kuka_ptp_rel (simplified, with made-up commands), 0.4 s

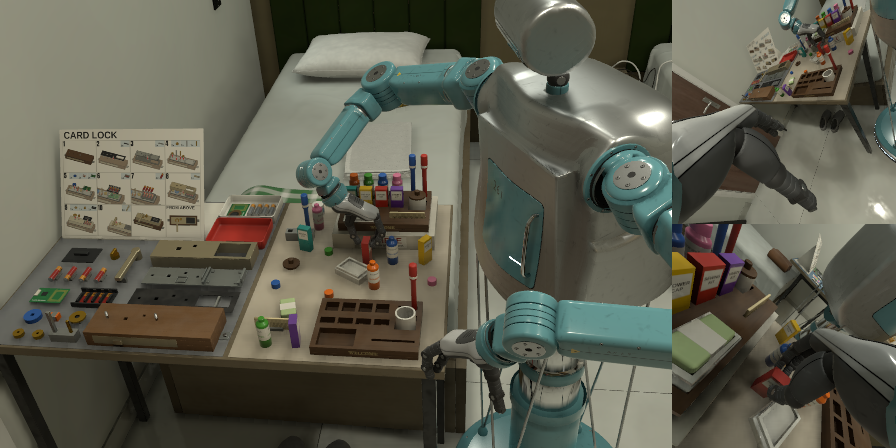R joints 65 67 -89 95 108 -85 -126, 306 -357 870, -1 0 -100, -86 51 1, 23, tips 15 27 124, 24 66 125, 7 64 125. L joints 65 87 -63 122 106 -56 -34, 376 305 1045, 0 0 -100, -47 88 0, 96, tips 15 12 123, 21 -106 124, 4 -106 125. Torso joints 360. Base. Camera 727 971 1854, -21 -80 -55, -95 31 -9

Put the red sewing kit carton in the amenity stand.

R: PTP_REL {A1 -0.27, A2 -0.24, A3 -0.06, A4 -0.41, A5 -0.11, A6 0.23, A7 -0.25}
R: GRIP(12.9)
R: SET_thumb({thumb_x 0.1, thumb_y 2.2, thumb_z 0.0})
R: SET_index({index_x 0.0, index_y -5.7, index_z 0.0})
R: SET_middle({middle_x -0.5, middle_y -3.2, middle_z 0.2})
